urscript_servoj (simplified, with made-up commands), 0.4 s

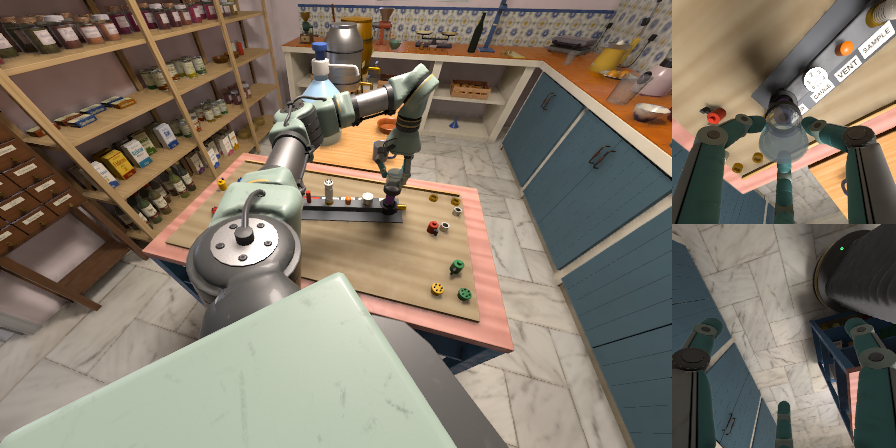R joints 109 70 -86 112 -127 137 84, 396 -381 268, 0 0 -100, 0 100 0, 142, tips 0 -82 147, 71 41 147, -71 41 147. L joints 82 64 -70 84 -141 127 106, 495 477 162, 0 0 -100, -68 73 0, 46, tips 0 30 146, 27 -15 146, -27 -15 146. Torso joints 358. Base. Head 61 48. Camera 63 69 571, 32 59 -74, 87 -48 0
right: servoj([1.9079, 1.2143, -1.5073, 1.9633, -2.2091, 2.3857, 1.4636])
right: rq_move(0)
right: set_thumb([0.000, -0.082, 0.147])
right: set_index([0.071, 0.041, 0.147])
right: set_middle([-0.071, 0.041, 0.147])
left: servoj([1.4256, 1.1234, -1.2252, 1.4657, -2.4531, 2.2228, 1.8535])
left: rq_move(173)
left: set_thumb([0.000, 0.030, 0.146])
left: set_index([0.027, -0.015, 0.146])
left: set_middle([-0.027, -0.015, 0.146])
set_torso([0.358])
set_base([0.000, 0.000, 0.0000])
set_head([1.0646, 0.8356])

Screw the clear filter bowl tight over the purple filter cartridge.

left: servoj([1.2991, 1.1233, -1.1812, 1.4740, -2.4250, 2.1035, 1.9230])
left: rq_move(199)
left: set_thumb([0.000, 0.018, 0.142])
left: set_index([0.011, -0.006, 0.140])
left: set_middle([-0.011, -0.006, 0.140])
